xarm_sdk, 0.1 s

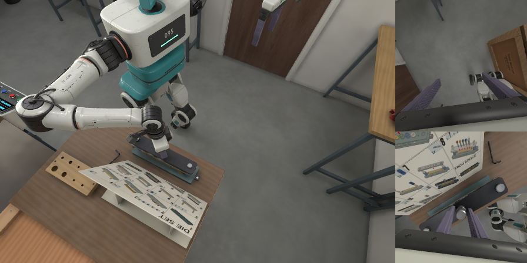R 382 -316 135, 0 0 -100, -89 46 0, 39. L 407 330 346, 0 0 -100, 0 -100 0, 128. Base. Camera 686 -488 910, -28 38 -88, 76 64 4
right.set_servo_cartesian([382.5, -316.1, 134.9, -179.9, 0.1, -117.1])
right.set_gripper_position(260)
left.set_servo_cartesian([406.9, 330.0, 345.8, 180.0, 0.0, 0.0])
left.set_gripper_position(850)
base.move(0.0, 0.0, 0.0)

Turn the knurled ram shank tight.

right.set_servo_cartesian([382.4, -316.1, 135.1, -179.9, 0.1, -106.1])
left.set_servo_cartesian([406.9, 330.0, 345.7, 180.0, 0.0, 0.0])
